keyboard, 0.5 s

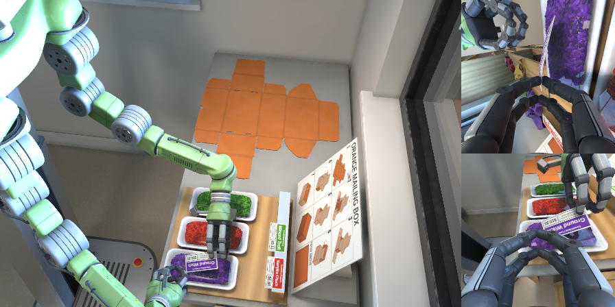R -142 1240 633, 16 54 83, 98 0 -19, 0, tips 18 -9 146, 18 5 146, -18 7 145, -18 -7 145. L -21 1230 691, -3 49 -87, 22 85 47, 0, tips 19 10 145, 18 -1 145, -18 -5 146, -18 6 146. Base. Camera 2104, 1 75 66, 100 -1 0

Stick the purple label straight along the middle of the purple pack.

R> d18 r1 w34 thumb 0 1 -1 L> a7 f11 s5 e5
